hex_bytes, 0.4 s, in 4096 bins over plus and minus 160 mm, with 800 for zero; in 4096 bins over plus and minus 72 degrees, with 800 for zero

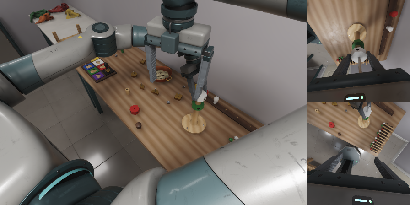R 43 305 344, 0 100 0, 85 0 -53, 128. L 192 556 554, 24 93 -28, 76 0 65, 64. Base. Camera 803, -4 74 67, 100 5 0

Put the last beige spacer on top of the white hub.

8008008008008008000008557FE7AE80080080070B800800800
